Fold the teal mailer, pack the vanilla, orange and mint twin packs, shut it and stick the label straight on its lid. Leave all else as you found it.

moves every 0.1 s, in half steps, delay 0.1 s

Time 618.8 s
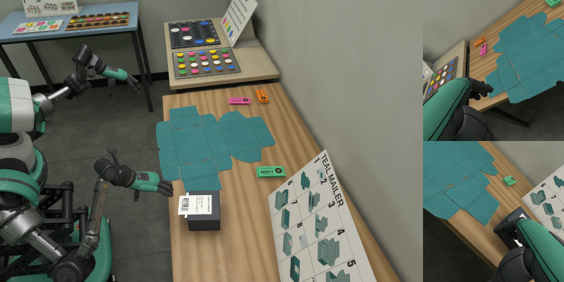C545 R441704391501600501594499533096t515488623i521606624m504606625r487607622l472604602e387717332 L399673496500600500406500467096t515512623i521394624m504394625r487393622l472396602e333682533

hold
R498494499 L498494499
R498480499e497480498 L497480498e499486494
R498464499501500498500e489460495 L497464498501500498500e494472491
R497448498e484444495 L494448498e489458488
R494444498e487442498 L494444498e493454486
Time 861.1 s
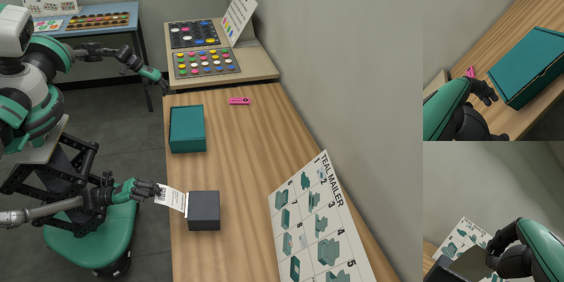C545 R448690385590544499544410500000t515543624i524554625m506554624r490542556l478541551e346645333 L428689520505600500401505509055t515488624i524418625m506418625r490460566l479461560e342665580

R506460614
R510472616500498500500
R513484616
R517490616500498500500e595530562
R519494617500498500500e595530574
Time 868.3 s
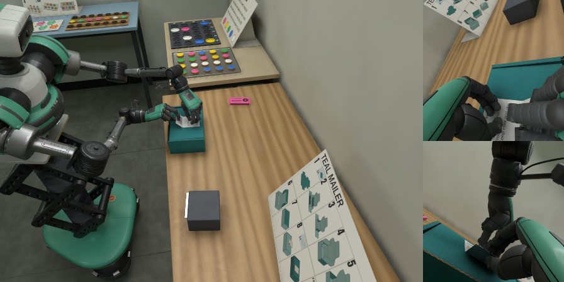C545 R453702491579562504562421503000t515542624i524554625m506554625r490543556l478542551e394673405 L469704490500600500432500573009t516463622i523438623m506439623r490460561l479461555e380673544

R501492503t500499500i500502500m500502500 Lt499513504i501493503m500492503
Rt499499499i500503500m500503500 Lt499514503i501493503m501493503r500500502l500500502
R501494503t500495499i500506500m500506500r500499501l500499501 Lt499513502i501492502
R502494501t500488499i500512500m500511500r500499502l500499504 Lt499514502m501494502
R500494500t501487499i500510501r500498506l500499503 Lt499514502i502491502
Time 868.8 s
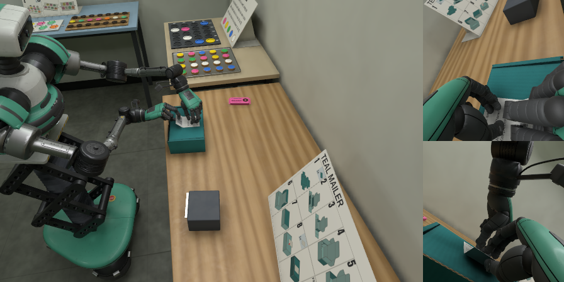C545 R453701491579562504562421503007t514536624i524558625m507558625r490543556l478541551e394672405 L469704490500600500432500573018t515469623i523437625m506434625r490459566l479461560e380673544

R497494501t501489499m500506501r500499504l501499506 Li502490502
R493494503 Lt499513502
R486496503r500500502l501499504 Li501489502
R477496502e503496499 Lt498513502
R473498501t499500500r500500502 Lt498511502i501490502m500495502
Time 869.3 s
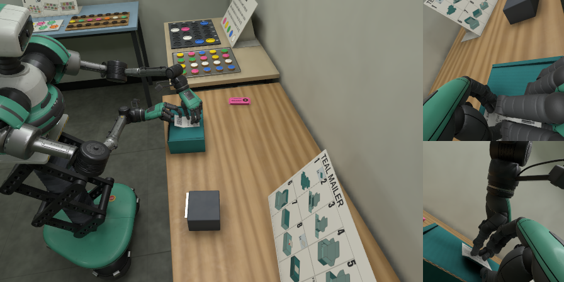C545 R453700490579561503561421503031t515522624i524568626m507568626r490541561l479539558e394672404 L469704490500600501432499573024t516473624i524435625m507433625r490459566l479461560e381673544

R475498502t499501500r500500502
R475500502t499502500r500500502 Lt496503501
R477498502t499502500r500500502 Lt497498500m499497502
R484498502t499502500r500500502 Lt497497500
Lt497495500i500492501m500499502
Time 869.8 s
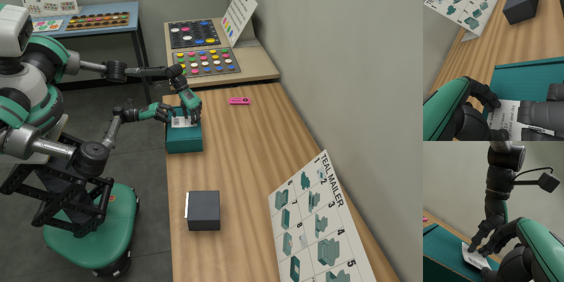C545 R446699491579561504561421503029t515523624i524568626m507568626r490541565l479539559e394673404 L468704490499600501432499573034t516482626i524433626m506431626r490459566l479461560e381673544

Rt500502501 Lt497494499i501493501m500499501
Lt497493499m500500501
L499532504t497491498i501495500
Lt498492498i501495500m500501501
R506504502 Lt499491498i500496501
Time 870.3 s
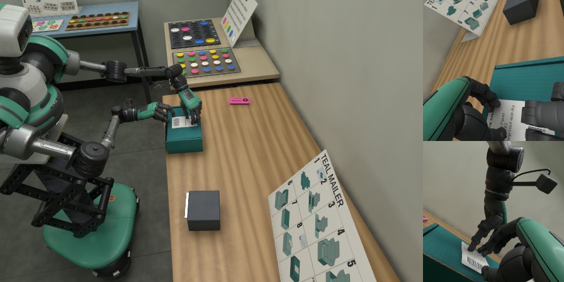C545 R446699490579561504561421503027t515526625i524568626m507568626r490541566l479539559e394673404 L468704490500600500432500573032t514478626i524431626m506431626r490459566l479461560e380673544

R509504501 Lt500493498i500497501
Lt501495499i500497501m500501501
R506502502 Lt502501500
Lt502503501i500497501
hold
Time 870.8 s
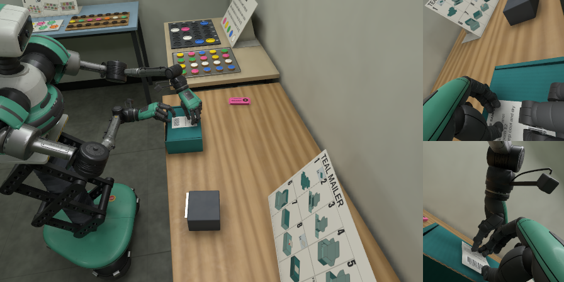C545 R447700490579562504561421503027t515526625i524568626m507568626r490541566l479539559e394673404 L469704490501600500432501574021t513469623i524432625m506433625r490459566l479461560e380673544

R503500495 Lt501502501
R500490460 Li500497501
R501478422e504480421 Lt501502500i500498501m500501501
R506478399e499472399 Lt501503500
R512484393e491472396 L497528508t501503501
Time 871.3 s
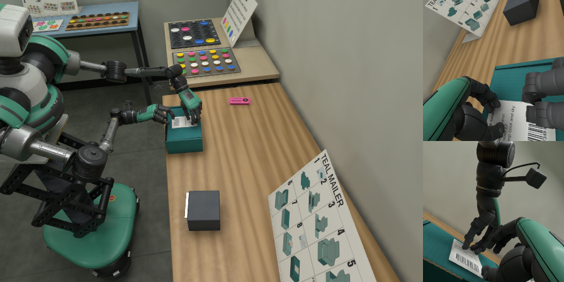C545 R446698485579562504562421503027t515526625i524568626m507568626r490541566l479539559e394671396 L469704490501600500432501574023t514471624i524432625m506433625r490459566l479461560e380673544

R515488393e481472397 L497512508i500498501m501501501
R517488394e473470399 L493496507
R514488394e465466403 L475490505502498504500t500501500i500500501
R511488400e462466413 L453488503500500500500t500499500
R504490436 L436490499i500502499m500500499
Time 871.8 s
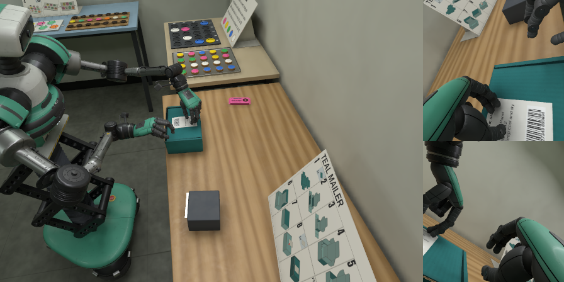C545 R449694458579562504562421503027t515526625i524568626m507568626r490541566l479539559e389663369 L468703490499600501432498573026t515474625i524431626m507434626r490459566l479461560e380673546

L435496498498500499500i500502499m499499499
R501500498 L451506499e469508532
L468516501
L484524499501500503500
L492526497502500504500
